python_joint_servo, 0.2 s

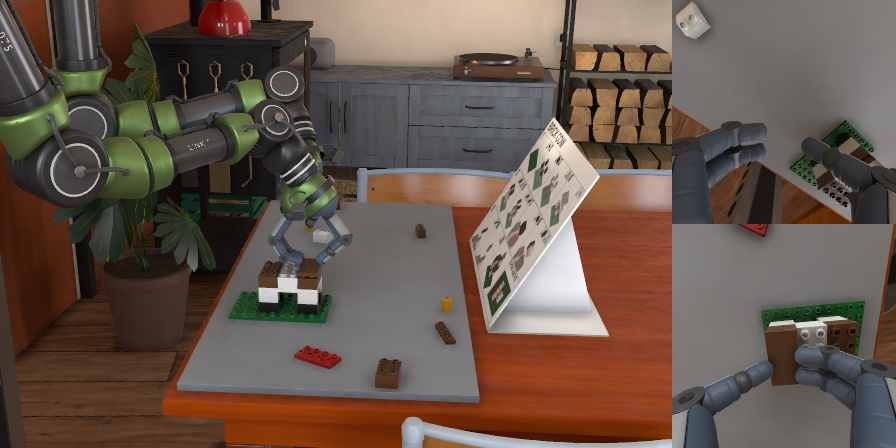R joints -49 13 82 -32 -70 -125, 457 130 95, 0 0 -100, -100 2 0, 20, tips 0 -19 129, 12 19 130, -12 18 131. L joints 21 -8 109 38 -90 108, 429 281 113, 0 0 -100, 57 -82 0, 33, tips 0 26 130, 12 -24 131, -12 -25 131. Torso joints 692. Base. Camera 605 -1157 610, -8 94 -33, 100 8 0
right.servo_j([-0.857, 0.229, 1.428, -0.556, -1.223, -2.187])
right.gripper.move(0.020)
right.move_thumb(0.000, -0.019, 0.129)
right.move_index(0.012, 0.019, 0.130)
right.move_middle(-0.012, 0.018, 0.131)
left.servo_j([0.364, -0.138, 1.908, 0.672, -1.569, 1.890])
left.gripper.move(0.033)
left.move_thumb(0.000, 0.026, 0.130)
left.move_index(0.012, -0.024, 0.131)
left.move_middle(-0.012, -0.025, 0.131)
torso.move(0.692)
base.move(0.000, 0.000, 0.000)

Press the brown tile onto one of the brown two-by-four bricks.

right.servo_j([-0.855, 0.233, 1.422, -0.556, -1.220, -2.187])
right.gripper.move(0.012)
right.move_thumb(0.000, -0.015, 0.129)
right.move_index(0.012, 0.015, 0.130)
right.move_middle(-0.012, 0.013, 0.131)
left.move_index(0.012, -0.025, 0.131)
